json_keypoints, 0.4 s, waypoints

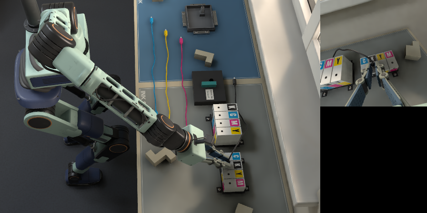R 478 -514 79, 69 -10 -72, -12 -99 2, 11. Base. Camera 196 -1036 1275, 9 53 -84, 99 -16 0
{"arm": {"points": [394.5, -502.1, 164.5, 479.4, -498.3, 78.3, 475.7, -529.5, 79.0]}, "base": [0.0, 0.0, 0.000]}

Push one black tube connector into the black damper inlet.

{"arm": {"points": [394.9, -502.2, 153.8, 478.7, -503.9, 67.4, 476.3, -523.8, 67.8]}, "base": [-0.1, -0.1, 0.000]}
